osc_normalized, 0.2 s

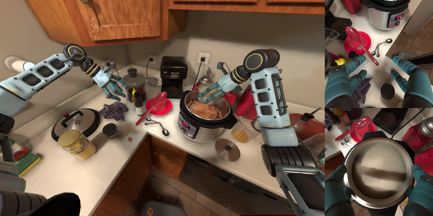R 600 -151 294, 34 32 -88, 69 -73 1, 112, tips 19 -73 126, 19 74 126, -19 67 129, -19 -65 130. L 532 296 293, 16 -55 -82, -96 -28 0, 57, tips 18 36 131, 19 -36 131, -19 -36 131, -19 36 131. Base. Head 10 45. Camera 135 19 623, 69 12 -71, 17 -98 0

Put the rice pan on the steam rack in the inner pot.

[0.003, -0.010, -0.003, 0.000, 0.000, 0.000, -1.00, 0.000, 0.000, 0.000, 0.000, 0.000, 0.000, 0.000, 0.000, 0.000, 0.000, 0.000, 0.000, 0.003, -0.011, 0.001, 0.006, 0.000, 0.000, -0.02, 0.000, 0.000, 0.000, 0.000, 0.000, 0.000, 0.000, 0.000, 0.000, 0.000, 0.000, 0.000, -0.001, -0.007, -0.002, 0.000, 0.000]
